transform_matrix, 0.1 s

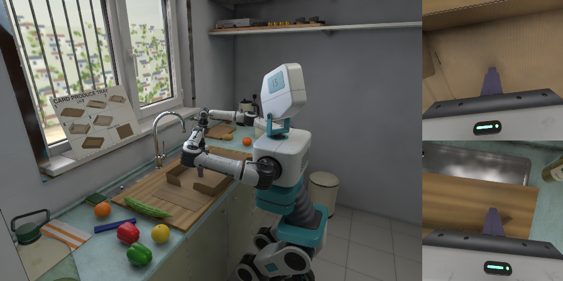R 678 -225 64, 21 0 -98, -1 -100 0, 0. L 480 61 38, 0 0 -100, -1 -100 0, 0. Base. Camera -258 1123 761, 49 -79 -37, -86 -52 -3
right matrix: 0.978 -0.009 0.210 0.678 -0.009 -1.000 -0.004 -0.225 0.210 0.002 -0.978 0.064; gripper: 0.000
left matrix: 1.000 -0.007 0.000 0.480 -0.007 -1.000 -0.001 0.061 0.000 0.001 -1.000 0.038; gripper: 0.000
base: 0.000 0.000 0.000

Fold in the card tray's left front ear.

right matrix: 0.978 -0.009 0.208 0.675 -0.009 -1.000 -0.003 -0.229 0.208 0.001 -0.978 0.064
left matrix: 1.000 -0.008 -0.005 0.480 -0.008 -1.000 0.000 0.061 -0.005 0.000 -1.000 0.028
